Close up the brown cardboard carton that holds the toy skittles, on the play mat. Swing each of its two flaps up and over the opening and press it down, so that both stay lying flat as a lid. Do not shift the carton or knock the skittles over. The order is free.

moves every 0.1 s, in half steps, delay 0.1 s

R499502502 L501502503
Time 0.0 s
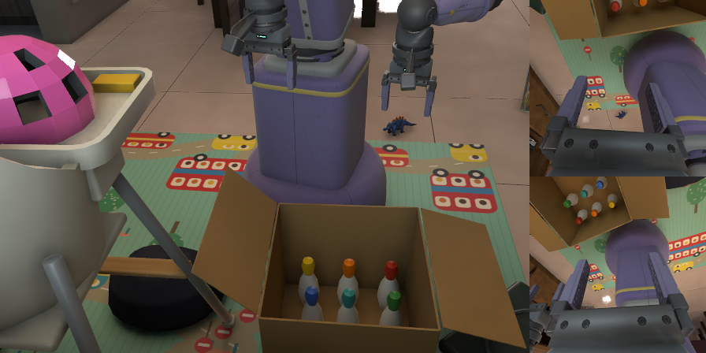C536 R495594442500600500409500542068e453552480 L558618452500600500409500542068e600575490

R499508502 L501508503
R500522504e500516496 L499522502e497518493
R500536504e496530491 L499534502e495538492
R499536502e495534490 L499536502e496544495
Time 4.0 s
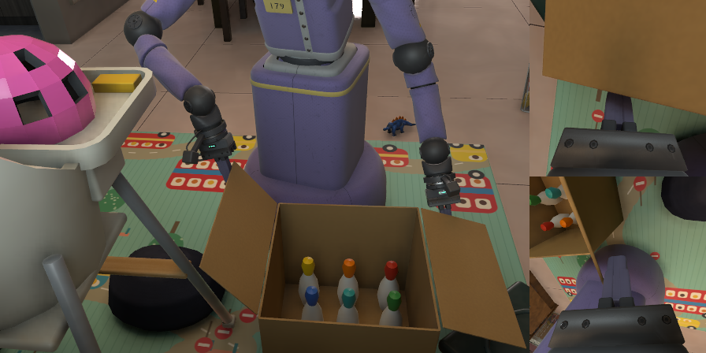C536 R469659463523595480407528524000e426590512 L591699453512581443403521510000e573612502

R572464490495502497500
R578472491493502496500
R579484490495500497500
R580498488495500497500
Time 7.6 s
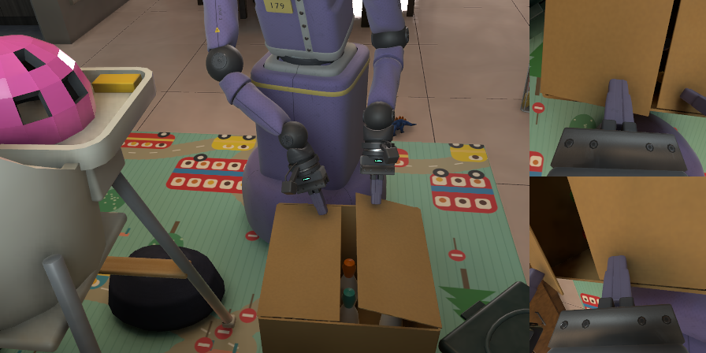C536 R519681455531588464411540522000e469609502 L547673451492584446400496509000e565609525

L493536503
L499528502
L499522502
L500516500502500501500
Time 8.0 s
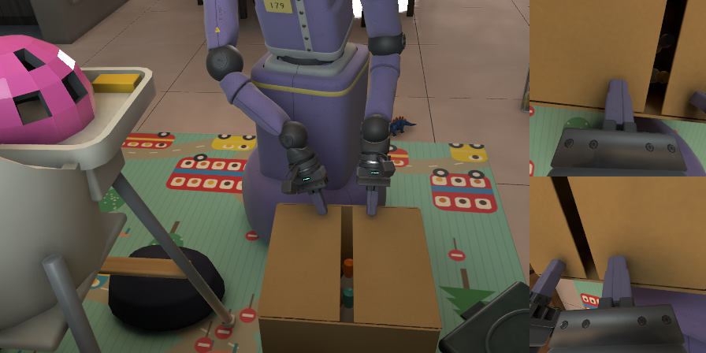C536 R519681455531588464411540521000e469609502 L545681452490584446401493509000e563612522

hold
hold
R493494503 L505498503
R489472507 L510476506
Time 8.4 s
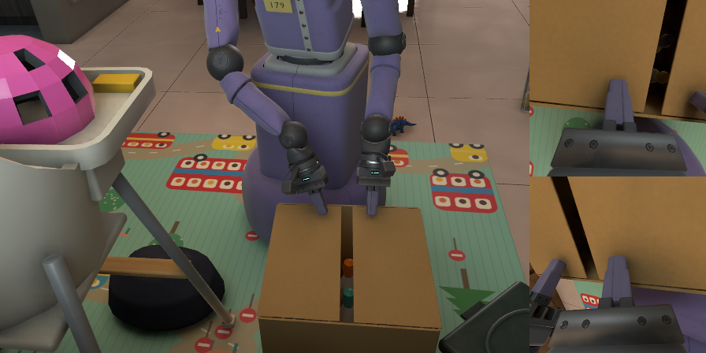C536 R519681455531588464411540521000e470609502 L545681452489584446401493509000e563612522

R480444509 L514444508
R478426512500500500540 L516424512500500500540
R476420513500500500540 L518418513498500499540
R477422511500500500540 L518422513498500499540
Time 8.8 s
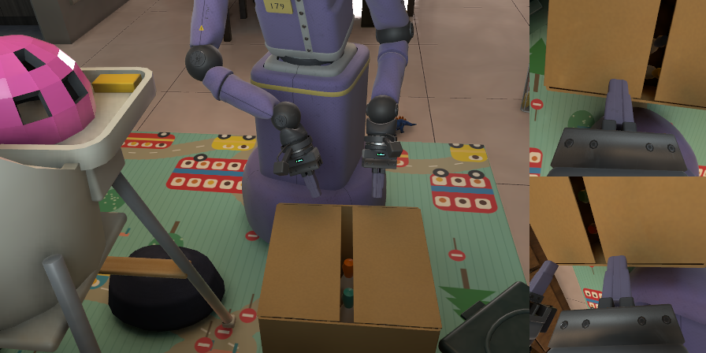C536 R515668457531588464411540522000e458607502 L548668454489584447401493509000e568607527

R482438510500500500540 L515436509500500500540
R486458508500500500540 L509454508500500500540
R492478505500500500537 L506476506500500500531
hold
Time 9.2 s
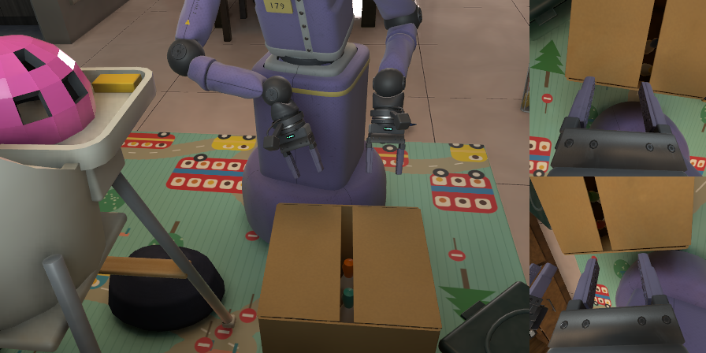C536 R512656459531588464411540522045e449603502 L551656455489584447401493509051e574601531

hold
L500502500
hold
hold
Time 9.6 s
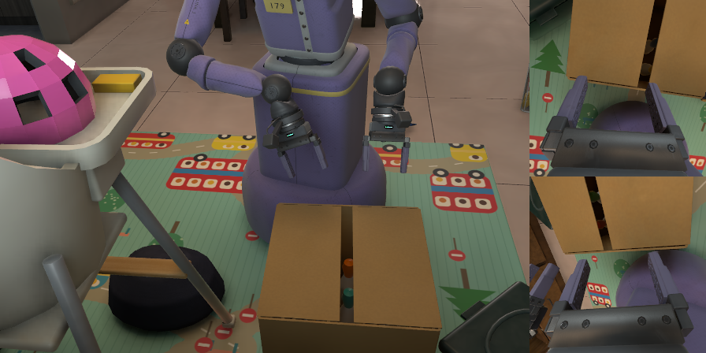C536 R511655459531588464411540522068e449603502 L551655455489584447401493509067e574601532

hold
R499504502
L501504503
hold
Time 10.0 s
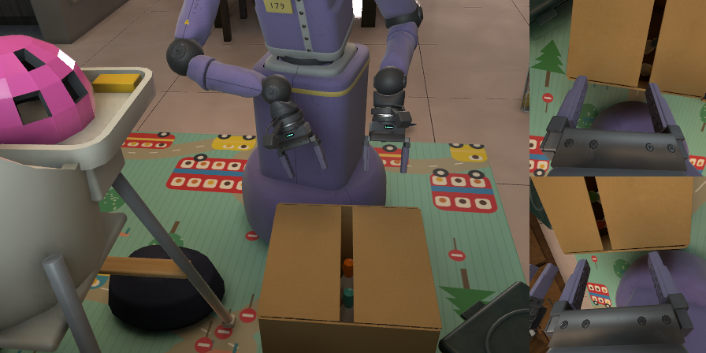C536 R511655459531588464411540522068e449603502 L551655455489584447401493509067e574601532

hold
hold
hold
hold
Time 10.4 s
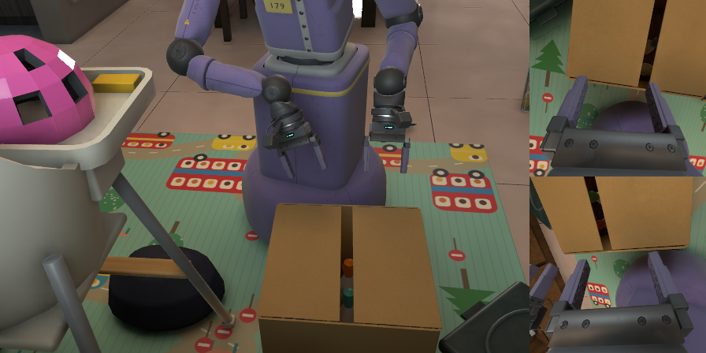C536 R511655459531588464411540522068e449603502 L551655456489584447401493509067e574601532

hold
hold
hold
hold
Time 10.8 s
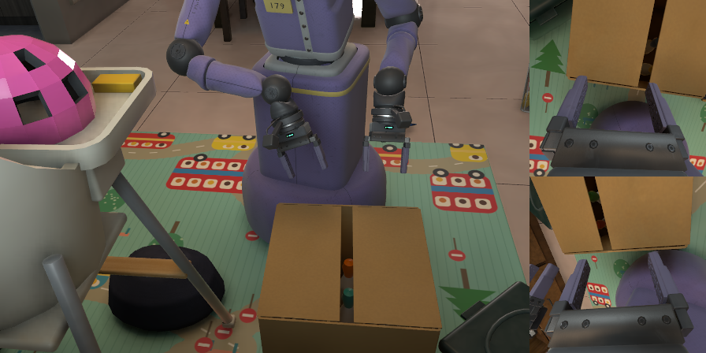C536 R511655459531588464411540522068e449603502 L551655456489584447401493509067e574601532

hold
hold
hold
hold
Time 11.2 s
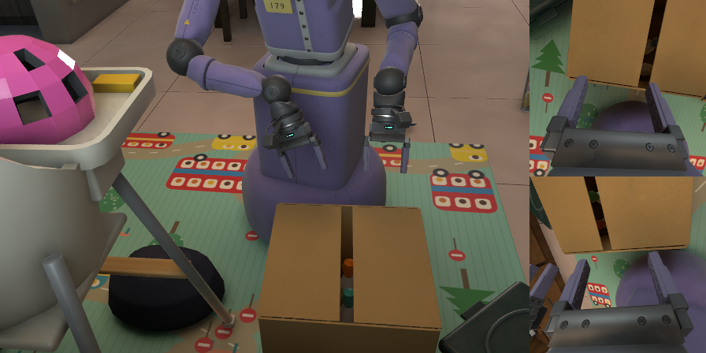C536 R511655459531588464411540522068e449603502 L551655456489584447401493509067e574601532

hold
hold
hold
hold
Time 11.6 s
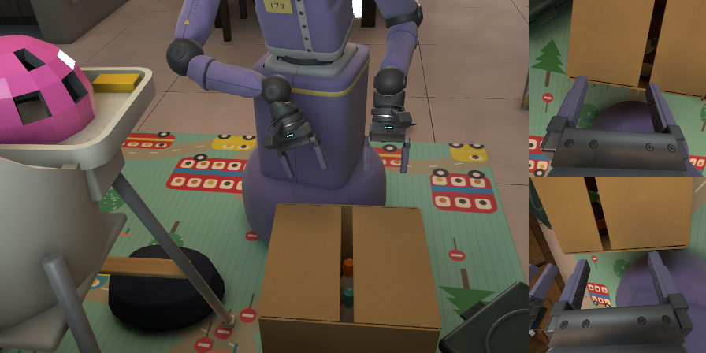C536 R511655459531588464411540522068e449603502 L551655456489584447401493509067e574601532

done
